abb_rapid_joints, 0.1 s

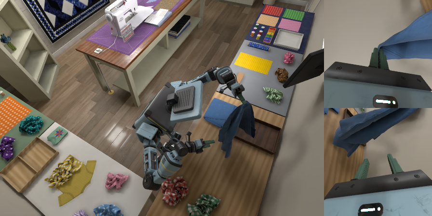R joints 123 59 -48 122 -92 59 -59, 493 -161 459, 67 68 -30, 27 16 95, 53. L joints 153 37 -72 85 90 -51 -89, 585 98 639, 75 -65 -14, 15 38 -91, 3. Torso joints 372. Base. Camera 532 -683 1576, -34 46 -82, 87 49 -8
T_ROB_R: MoveAbsJ [122.7,59.4,-48.4,122.3,-92.0,58.6,-59.1], vmax, fine, tool0;
T_ROB_R: g_MoveTo 53.4;
T_ROB_L: MoveAbsJ [153.3,36.9,-71.7,85.0,90.4,-50.6,-89.5], vmax, fine, tool0;
T_ROB_L: g_MoveTo 3.1;
Set_torso [372.3];
Set_base [0.0,0.0,0.0];

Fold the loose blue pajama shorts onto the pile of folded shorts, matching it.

T_ROB_R: MoveAbsJ [118.4,63.1,-47.7,125.1,-91.5,54.8,-60.2], vmax, fine, tool0;
T_ROB_L: MoveAbsJ [153.7,34.6,-70.8,82.9,90.0,-51.0,-90.4], vmax, fine, tool0;
T_ROB_L: g_MoveTo 0.0;
Set_base [0.1,0.0,0.0];
